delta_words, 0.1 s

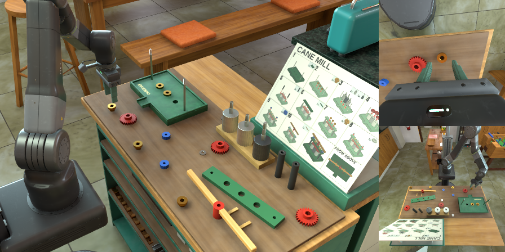R -287 937 1336, 1 100 0, -54 1 84, 50. Base. Camera 1019, 0 63 78, 100 -1 0

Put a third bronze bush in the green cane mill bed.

R left 3 down 3 tipaway 0 B500500500
